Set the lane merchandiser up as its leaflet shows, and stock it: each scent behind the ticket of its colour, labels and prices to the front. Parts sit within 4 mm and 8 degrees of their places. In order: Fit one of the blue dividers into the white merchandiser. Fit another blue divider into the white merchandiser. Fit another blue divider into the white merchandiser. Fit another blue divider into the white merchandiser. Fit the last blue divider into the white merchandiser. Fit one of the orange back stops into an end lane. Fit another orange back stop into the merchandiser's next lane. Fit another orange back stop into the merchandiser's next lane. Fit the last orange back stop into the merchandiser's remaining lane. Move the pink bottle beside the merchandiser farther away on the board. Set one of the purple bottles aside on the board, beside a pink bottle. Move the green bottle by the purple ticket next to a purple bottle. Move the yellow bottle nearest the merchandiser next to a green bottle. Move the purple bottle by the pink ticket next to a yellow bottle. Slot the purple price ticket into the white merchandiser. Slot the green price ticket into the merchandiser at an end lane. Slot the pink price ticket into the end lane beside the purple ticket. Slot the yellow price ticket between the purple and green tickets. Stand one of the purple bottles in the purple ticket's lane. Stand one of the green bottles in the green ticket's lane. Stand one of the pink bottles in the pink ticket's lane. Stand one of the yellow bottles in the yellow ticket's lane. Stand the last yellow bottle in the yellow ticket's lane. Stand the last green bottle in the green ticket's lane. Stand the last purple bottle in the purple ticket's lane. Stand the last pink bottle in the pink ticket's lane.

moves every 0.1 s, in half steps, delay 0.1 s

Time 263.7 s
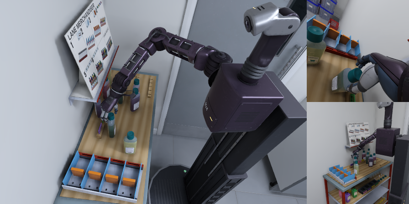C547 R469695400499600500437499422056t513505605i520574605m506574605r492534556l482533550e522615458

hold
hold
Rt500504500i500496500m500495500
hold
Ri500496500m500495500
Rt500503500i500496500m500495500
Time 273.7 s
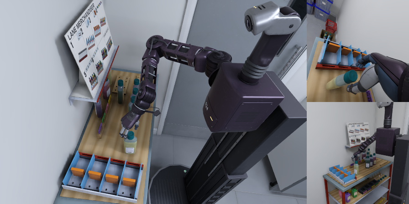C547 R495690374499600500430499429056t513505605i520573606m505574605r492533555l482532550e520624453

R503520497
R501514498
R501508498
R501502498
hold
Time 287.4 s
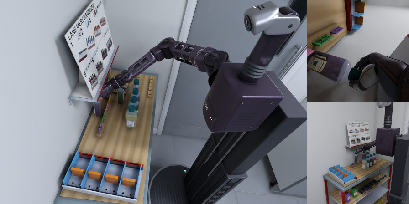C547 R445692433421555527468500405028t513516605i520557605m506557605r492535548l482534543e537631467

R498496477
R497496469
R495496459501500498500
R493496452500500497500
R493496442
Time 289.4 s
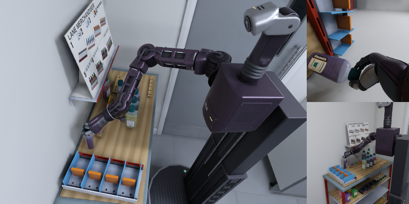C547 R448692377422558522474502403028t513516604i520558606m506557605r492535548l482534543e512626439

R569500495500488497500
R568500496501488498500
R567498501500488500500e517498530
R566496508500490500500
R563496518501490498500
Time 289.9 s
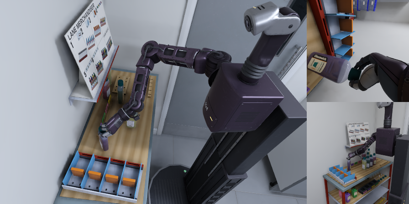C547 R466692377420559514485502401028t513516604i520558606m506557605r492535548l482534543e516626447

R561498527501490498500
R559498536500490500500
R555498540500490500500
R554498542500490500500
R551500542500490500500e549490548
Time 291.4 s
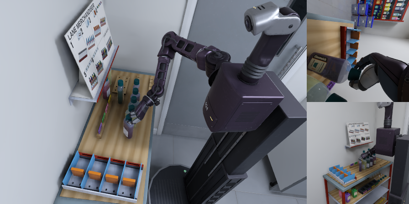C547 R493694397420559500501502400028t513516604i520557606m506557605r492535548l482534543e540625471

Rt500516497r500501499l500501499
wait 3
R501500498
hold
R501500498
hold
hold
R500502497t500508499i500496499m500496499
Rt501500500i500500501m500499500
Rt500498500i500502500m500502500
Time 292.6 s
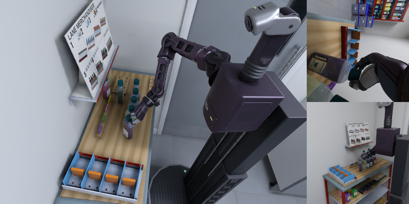C547 R493695397419559500501502400030t512515605i520558606m506557605r492536547l482535542e540626470

Rt500496500i500505500m500505500
Rt500491500i500513499m500513500r500500501l500500501
Rt501487499i500515500m500516500r500497503l501498504
Rt501490499m500512500r500498505l500499503
R501498498t501497500i500505500r500499503l501498505
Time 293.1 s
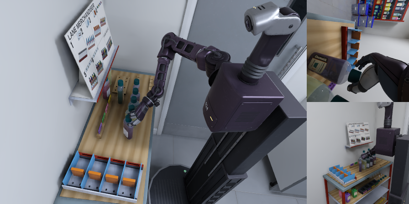C547 R493695397420559500501502400057t512503604i520573606m506573605r492533550l482534545e540626470

Rt500502500m500501500r500500502
Rr500501503l500499503
Rr500501503
Rr500501503l500500501
Rr500500502l500500501
hold
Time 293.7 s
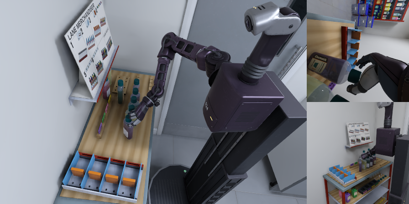C547 R493695397420559500501502400056t513505604i520574606m506574605r492534555l482533550e540626470

hold
R501494496
R501486496
R503474497
R504462498
R501454496498506496500
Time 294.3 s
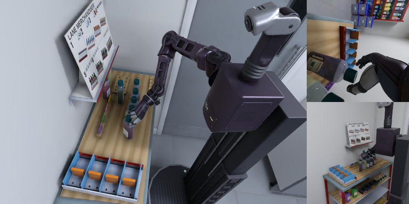C547 R493690397420559500501502400056t513505604i520574606m506574605r492534555l482533550e541623472

R495452496496512492500
R487468494495518491500
R481488495493522486500
R477498494492526485500
R475498492490528484500
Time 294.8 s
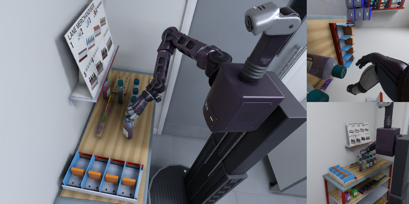C547 R489684397427568510484497401056t513505604i520574606m506574605r492534555l482533550e538619470

R478498492490526484500
R478496492490526484500
R475496492492526485500
R475498492492528485500
R474498494490528484500
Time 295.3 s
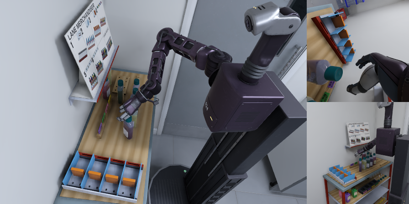C547 R483683395442579520459492409056t513505604i520574606m506574605r492534555l482533550e532619466

R475498495491526482500
R475496495492526485500
R477496494492526485500
R475498492492526485500
R474498494490526484500
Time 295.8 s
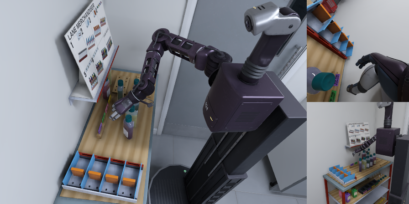C547 R477683395460588524437493423056t513505604i520574606m506574605r492534555l482533550e526617461

R474498494490526484500
R477498494492526485500
R481496495493524486500
R483496496495522488500
R487498497495516491500e487490487
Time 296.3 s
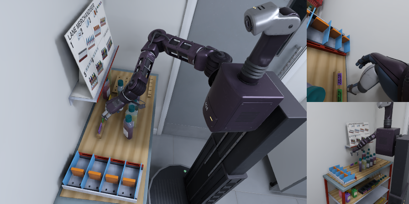C547 R471683394479595524420498439056t513505604i520574606m506574605r492534555l482533550e521616456

R490500497495512493500
R494500498497508495500
R497498497498506496500
hold
hold
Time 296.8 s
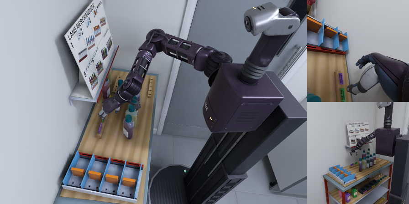C547 R469683394485596523416500445056t513505604i520574606m506574605r492534555l482533550e519615454

hold
R501504498
R501516498e502516501
R501530498e502532501
R501544498e502544501
R501550498e500548500
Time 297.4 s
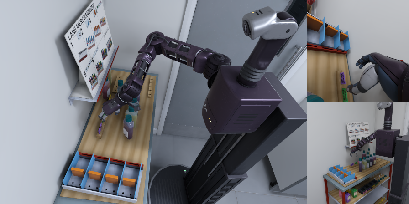C547 R469690394485596523416500445056t513505604i520574606m506574605r492534555l482533550e519621454

R503546497e500546500
R503546497e502546501
R503538497e502540501
R501532498e502534501
R501530498e502530504
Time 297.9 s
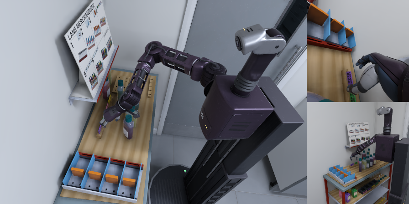C547 R469701394485596523416500445056t513505604i520574606m506574605r492534555l482533550e519633454

R501530498e500532503
R501520498e502528504
Re502512504
hold
R504500498
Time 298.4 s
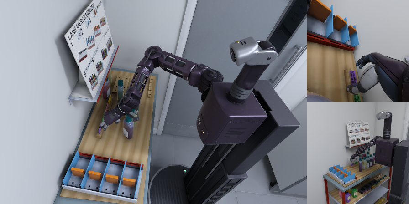C547 R469706394485596523416500445056t513505604i520574606m506574605r492534555l482533550e519638454

hold
hold
R498500499500502500500t500510500i500492500m500490500
R497500500500506500500t500513500i500489500m500488500
R494502501500510500500t500512500i500489500m500488500
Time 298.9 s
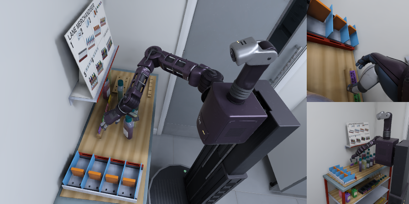C547 R469706394485596523415500447043t513512604i520568606m506566606r492534555l482533550e519638454

R490502502500512500500t500510500i500488500m500489500
R486504504500516500500t500505500i500494500m500495500
R482504506500522500500i500494500m500496500
R478506508499528502500t500503500
R474508510499530502500i499496499m500497499
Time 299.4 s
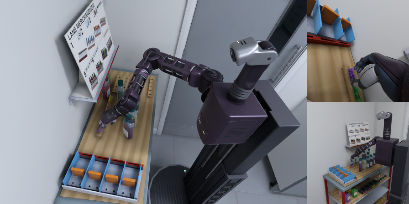C547 R465707396490596525407500463023t513521604i520556606m506557605r492534555l482533550e517640451

R471508510500532500500t501508498i499495498m499495498r500500499l501500499
R471508510500532500500t500501500i500501500m499500500r500499500l501500500
R471508510500532500500i500502500
R474508510500532500500m500502501r500500501l500500501e485504472
R478512508500528500500i500501500
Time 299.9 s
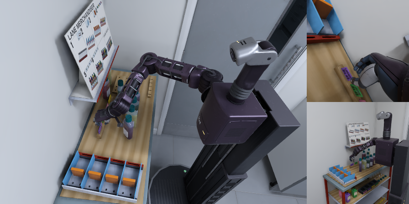C547 R457710399498597526400500492019t513523604i520555605m505555605r492533555l482533550e513642444

R482518506502524501500
R488526505502520501500
R492526504499516502500
R494522501499510502500
R497514497
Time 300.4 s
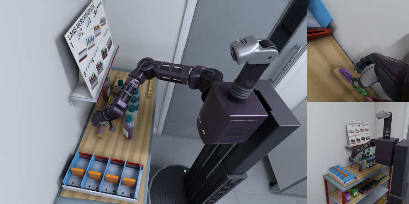C547 R453716401502597526400500509020t513523605i520556605m505555605r492534556l482533550e511647439

R500506497502502501500
hold
hold
R501500498500500500500
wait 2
R503502500
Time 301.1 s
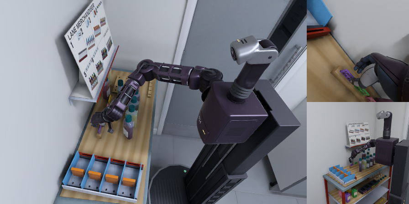C547 R453717400502597526400500510020t513523605i520556605m505555605r492534556l482533550e511647438

R503508500
R503514500
R503516497
R504518498
R504516498
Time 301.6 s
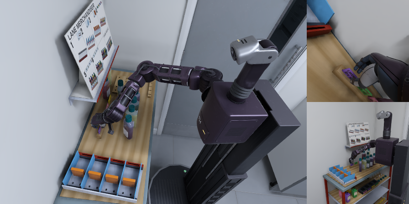C547 R453721401502597526400500510020t513523605i520556605m505555605r492534556l482533550e511650437

R503510497
R503506497
hold
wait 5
R504498498
hold
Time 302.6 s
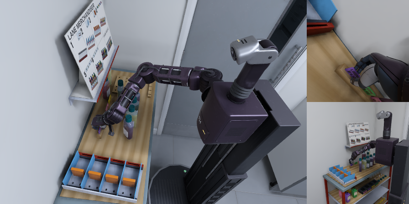C547 R453723400502597526400500510020t513523605i520556605m505555605r492534556l482533550e511651437

hold
R501498498
Rt500505500i500496500m500495500
hold
Rt500505500i500496500m500495500
Rt500505500i500496500m500495500
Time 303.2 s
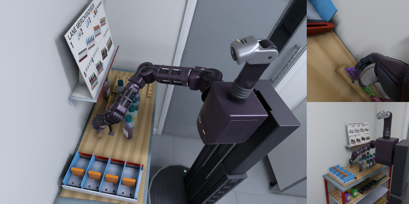C547 R453723400502597526400500510012t513527605i520552605m505551605r492534556l482533550e511651437

Rt500504500i500496500m500495500
Rt500505500i500496500m500495500
Rt500505500i500495500m500495500
Rt500505500i500495500m500495500
Rt500500499i500495500m500500499
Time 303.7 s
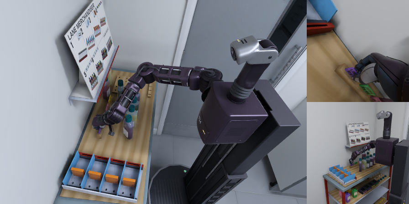C547 R453723400502597526400499510001t513532605i520546605m505545606r492534556l482533550e511651437

Rt500504499i500499500m500498499
Rt501509497i499498499m500496498r500500499l500500499
Rt501514495i499497498m500494497r500500497l500500498
Rt501515495i499495498m500493497l501500498
Rm499493496l501500498
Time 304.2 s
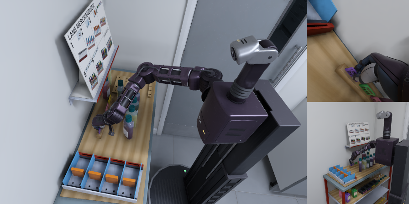C547 R453723400502597526400500510000t513533605i520546605m506545606r492534553l482533549e511651437

R501496498t501513495r500500498l501500498
R501494498i498494497m499492496r500500498
R503488500
R503482500r500500498l500500498
R501478498
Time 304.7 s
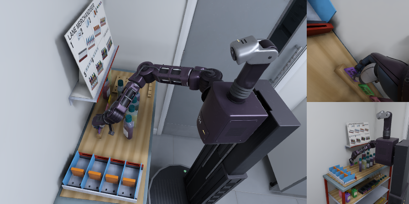C547 R453721401502597526400500510000t513533605i519545605m505545606r492534551l483533546e512650438

R501476498e496482505
R503476500r500500498l500501498
R503478500
R501484498
R501490498
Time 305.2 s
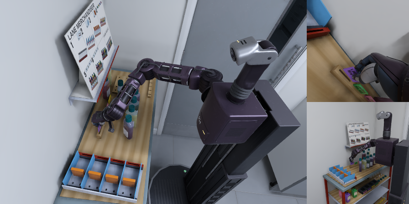C547 R453716401502597526400499510000t513533605i519546605m505545606r492534549l482534544e511646439

Ri499495498r499501499l500501499
hold
hold
R502498494500498500500
R503496490500496500500i499494498r500501499l500501500
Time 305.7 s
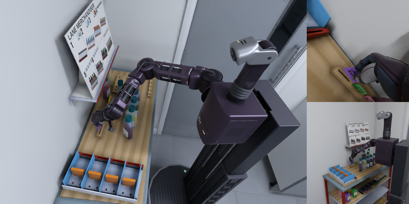C547 R453715401502597526400500509000t513533604i519546605m505545606r491535548l482535543e511646439

R504494485500490500500
R505492481501486498500
R508488475501482498500
R510486466500478497500
R512486463500474497500
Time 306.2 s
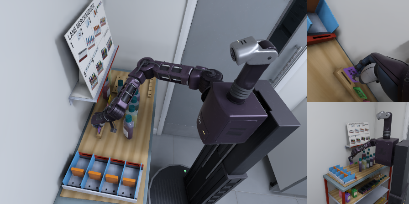C547 R454713395500596526400501495000t513533604i520546605m505545606r491535547l482535543e511645439

R513484459500470497500
R516484459501468498500
R518486460500466500500e497484500
R519490464498464499500
R522492467500466497500
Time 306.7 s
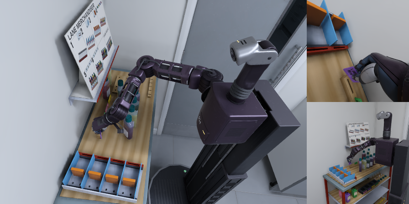C547 R458710385493596525406502466000t513533604i520546605m505545606r491535547l482535543e510641439

R527496468500466500500
R528498469500466500500
R528498469500466500500
R527498468500466500500
R528498469500464500500
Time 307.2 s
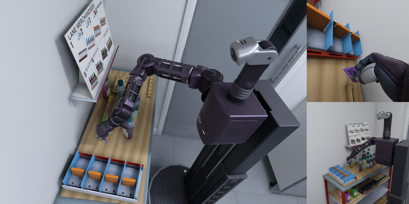C547 R464709377486596522422503438000t513533604i520546605m505545606r491535547l482535543e511641440

R527498470500464500500e499486502
R527498470500466500500
R528500469498466499500
R527500470498466499500
R527500470500466500500
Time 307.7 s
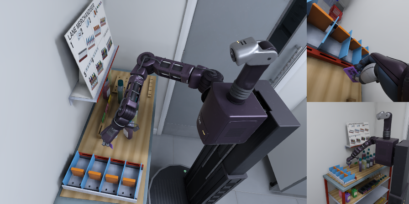C547 R471709369479597516446503416000t513533604i520546605m505545606r491535547l482535543e510638440

R530502470500466500500
R531506469500466500500
R531508469500466500500
R531512469500468500500
R526512472500474500500
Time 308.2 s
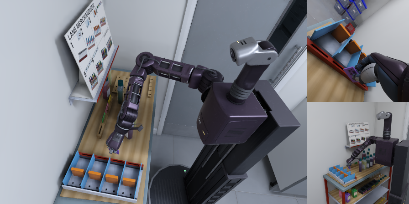C547 R479711361475596509474503403000t513533604i520546605m505545606r491535547l482535543e508636436

R522512477500478500500
R519512480500482500500
R516516484500486500500
R509520489500492500500
R504520493
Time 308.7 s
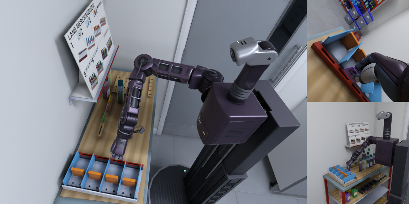C547 R483715356474596505489503401000t513533604i520546605m505545606r491535547l482535543e507638432

R501518496
R501512496500500500500
R503506497
hold
R501500498
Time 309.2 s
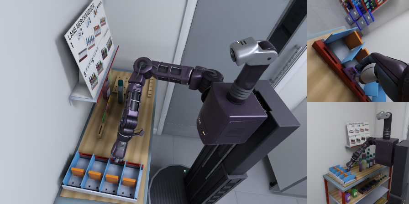C547 R482718356474596505489503401000t513533604i520546605m505545606r491535547l482535543e507640432

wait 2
R501500498500498500500e498490496
hold
R503502497498498499500
R504506498498496499500
hold
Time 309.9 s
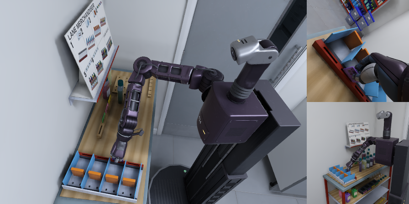C547 R482719356475597504491502400000t513533604i520546605m505545606r491535547l482535543e506639431

R503502500499498502500
hold
hold
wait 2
R503500497
R504500498
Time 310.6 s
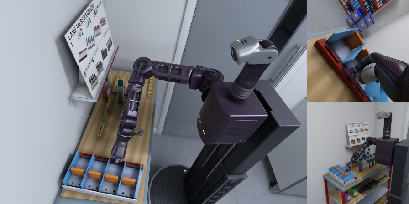C547 R483719356474597503492501400000t513533604i520546605m505545606r491535547l482535543e507639431

R504502498
hold
R501502498
R501504498
R501506498
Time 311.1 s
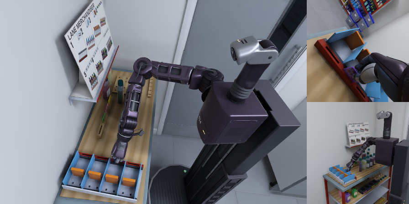C547 R483720356474597503492501400000t513533604i520546605m505545606r491535547l482535543e507640431

hold
Rt501512496m499493497r500501500
hold
hold
R503500497
R503502497
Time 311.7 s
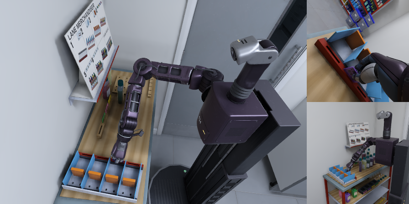C547 R483721356474597503492501400000t513533605i520546605m505545606r492536547l482536543e507641431

R503504497
R503508497
R501508498
R501508498
hold
